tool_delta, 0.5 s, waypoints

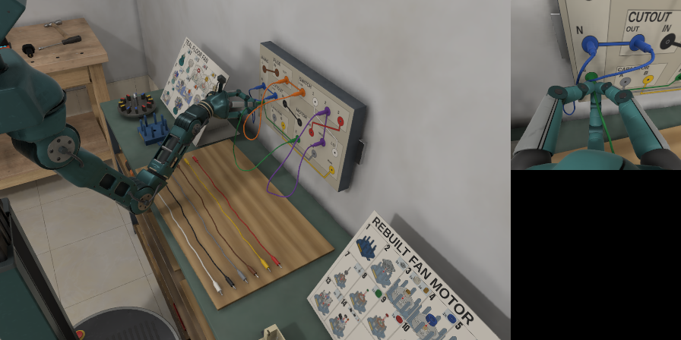R 2 683 1180, 92 17 34, 22 49 -84, 0, tips 0 -11 152, 5 3 154, -6 4 155. Base. Camera 1766, 1 63 77, 100 -2 0

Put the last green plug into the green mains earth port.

R499501500500500500513t500514493i478487484m524486483 B500500500
